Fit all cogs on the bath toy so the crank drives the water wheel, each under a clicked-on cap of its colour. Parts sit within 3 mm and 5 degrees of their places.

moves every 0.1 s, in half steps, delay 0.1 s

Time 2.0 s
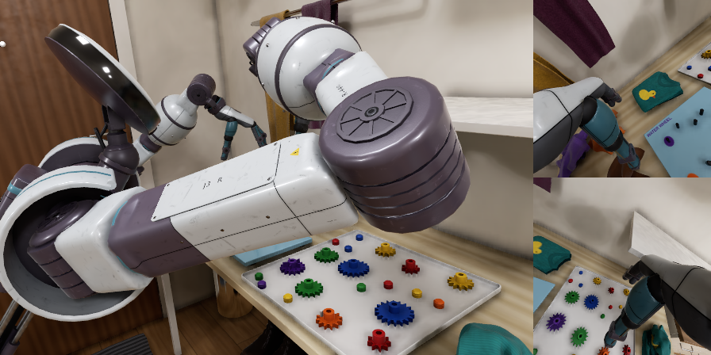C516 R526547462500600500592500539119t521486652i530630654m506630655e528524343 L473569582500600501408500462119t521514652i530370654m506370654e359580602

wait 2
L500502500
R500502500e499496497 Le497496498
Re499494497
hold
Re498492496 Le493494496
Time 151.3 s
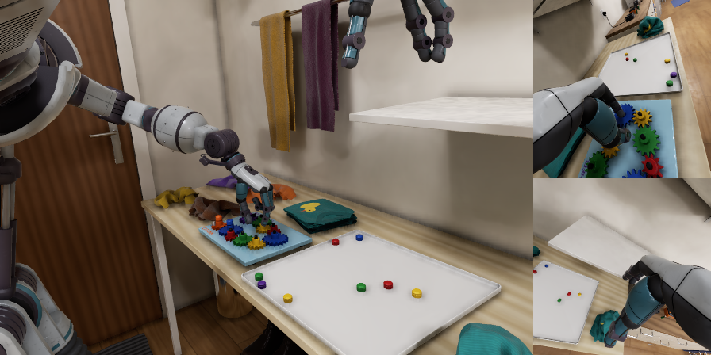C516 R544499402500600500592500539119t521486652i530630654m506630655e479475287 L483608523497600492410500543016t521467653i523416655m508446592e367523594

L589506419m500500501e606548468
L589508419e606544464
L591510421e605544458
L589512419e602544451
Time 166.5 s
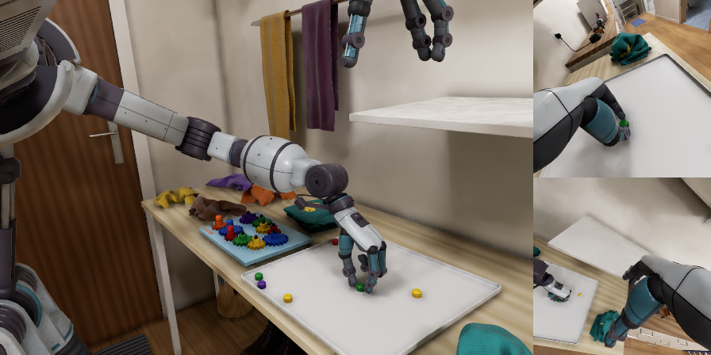C516 R544498402500600501592500539119t521486652i530630654m506630655e479475287 L542625455495600494430501572008t521463653i524423655m509446593e442549548

Lt500501500
Lt500497499i501505498m500500498
Li501506498m500501496
L499498502t501494499i501506499
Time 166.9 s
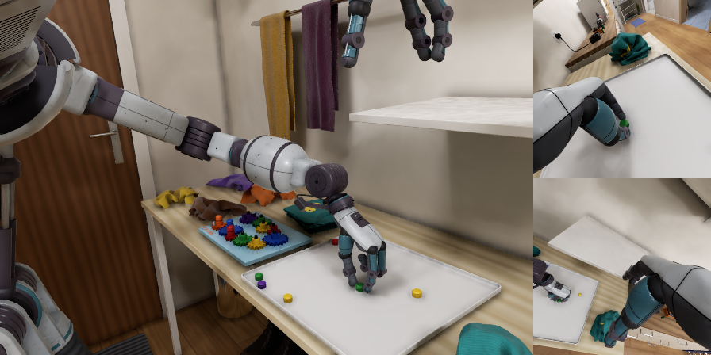C516 R544498402500600501592500539119t521486652i530630654m506630655e479475287 L542625455495600494430501572007t521463653i524425655m509446592e442549548

L499494502i501505499m500500496
L500484500m500500496
L500472500m500500496
L487460513500502500500
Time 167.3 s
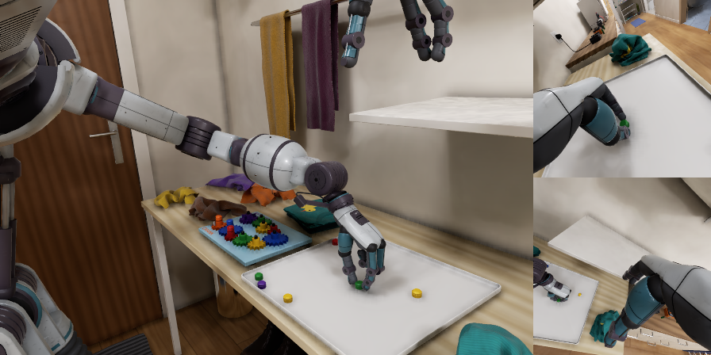C516 R544498402500600501592500539119t521486652i530630654m506630655e479475287 L542623455495600494430501572006t521462653i524426655m509446586e442548549

L469454530m500499498
L446460551500504500500
L428474568500504500500e438478572
L417488578499506502500e427478574
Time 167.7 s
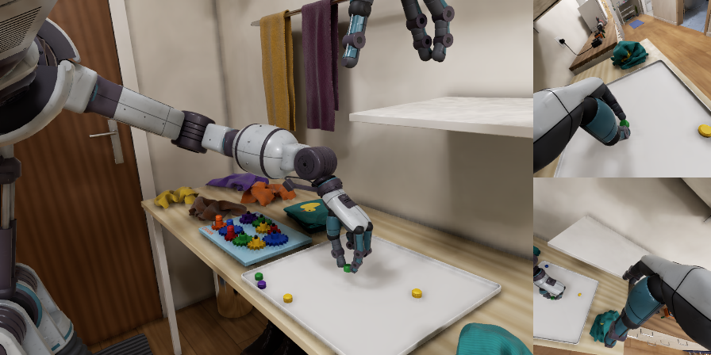C516 R544499401500600501592500539119t521486652i530630654m506630655e479475287 L535614462496600494432501573006t521462653i524426655m509445584e437545556

L416492579499508502500
L419492579501508503500
L417494578501508503500
L417494578499510502500
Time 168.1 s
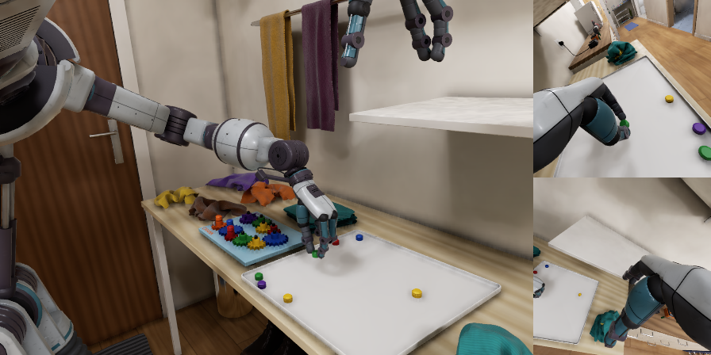C516 R544499402500600501592500539119t521486652i530630654m506630655e479475287 L518612478495600495435501576006t521462653i524426655m509445584e421541571

L416494579499510502500e414470557
L416492579501510503500
L416492579501510503500
L416492579499510502500
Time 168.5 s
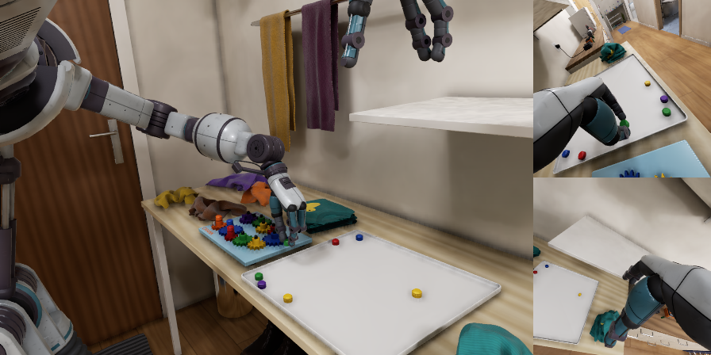C516 R544498402500600501592500539119t521486652i530630654m506630655e479475287 L501610494495600496441501580006t521462653i524426655m509445584e403535583

L416492579499508502500
L416492579501508503500e409460532
L417494578501506503500e411458528
L426494571499506502500e417462523
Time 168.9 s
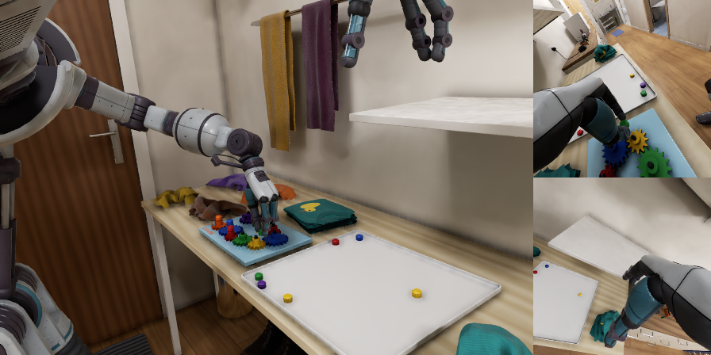C516 R544498402500600501592499539119t521486652i530630654m506630655e479475287 L484608510495600496445500584006t521462653i524426655m509445584e383529590

L434500562e428470516
L454502546499504502500
L472506529
L485510512
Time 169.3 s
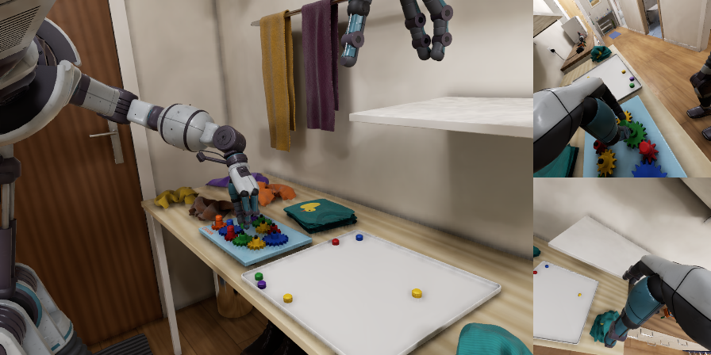C516 R544498402500600501592499539119t521486652i530630654m506630655e479475287 L472608522494600495448501585006t521462653i524426655m509445584e368522594

L497504505
hold
hold
hold
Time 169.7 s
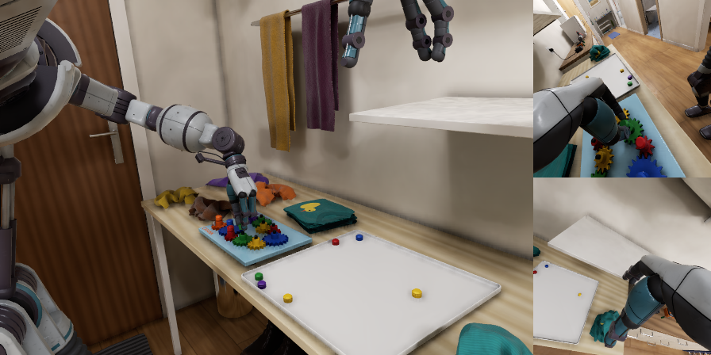C516 R544498402500600501592500539119t521486652i530630654m506630655e479475287 L471609523494600495448501585006t521462653i524426655m509445584e366521594

L500502500
L500506500
L500510500
L500512500
L500510500
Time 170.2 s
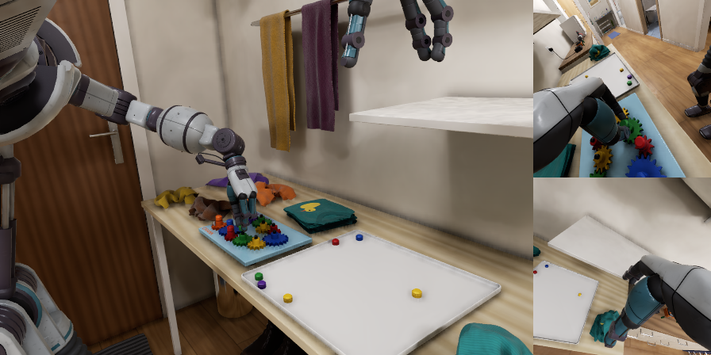C516 R544498402500600501592500539119t521486652i530630654m506630655e479475287 L471610523494600495448501585006t521462653i524426655m509445584e367522594

L500510500
L500508500
L500510500
L500510500t502494498i500504499m500500499
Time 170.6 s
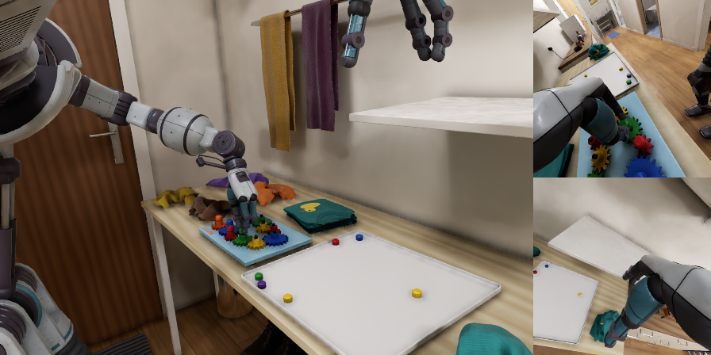C516 R544498402500600501592500539119t521486652i530630654m506630655e479475287 L471612523494600495448501585006t521462653i524426655m509445584e367523594

L500510500
hold
hold
Lt501496499
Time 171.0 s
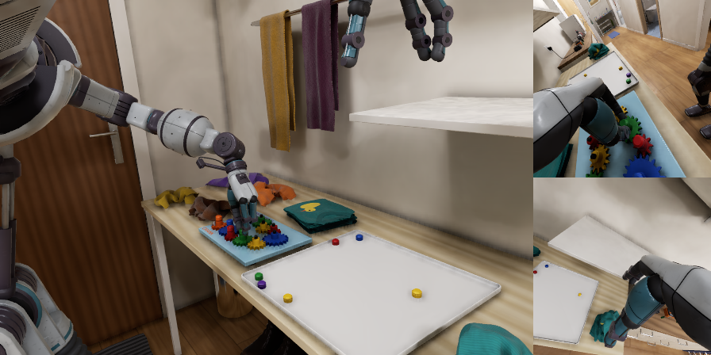C516 R544498402500600501592500539119t521486652i530630654m506630655e479475287 L471613523494600495448501585006t522462653i524425655m509445583e367523593

Lt500498500i500502500
L499502502t500501500i500499500
L499500502
L500498500
L500494500t500501500i500499500
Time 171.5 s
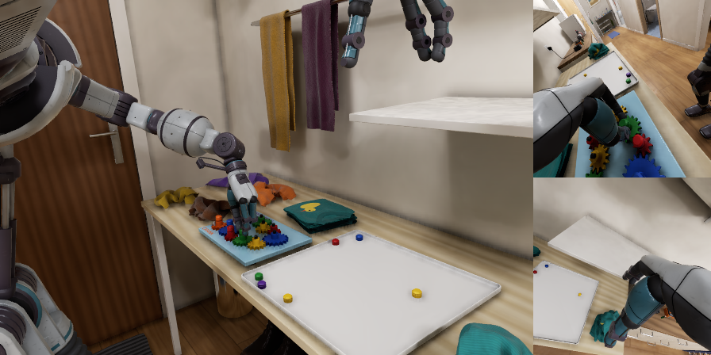C516 R544499402500600501592500539119t521486652i530630654m506630655e479475287 L471614523494600495448501585008t522463653i524424655m509445583e367523593

L501482498t500502500i499498500
L503470492t500506500i499493499m500500502
L514472466m500500503
L525482438t500503500
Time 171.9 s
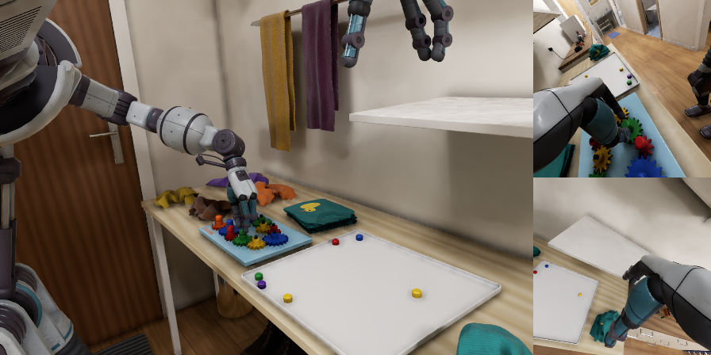C516 R544498402500600501592500539119t521486652i530630654m506630655e479475287 L471610522494600495448501585012t522466653i523421655m509445583e367522594

L535496411t500499500m500500503e567526488
L542506397m500500503e580532482
L545512389e587540475
L544514390m500500503e587544468
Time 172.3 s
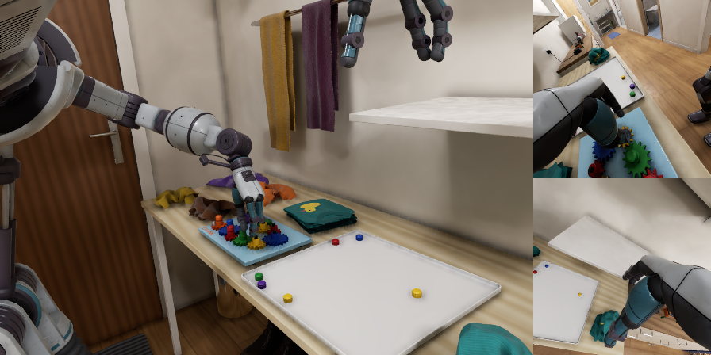C516 R544499402500600500592500539119t521486652i530630654m506630655e479475287 L477609506493600495448500585016t522468653i523416654m509445587e379527592

L543516392e586544462
L543516392m500500503e586544458
L544514390m500500503
L541516391
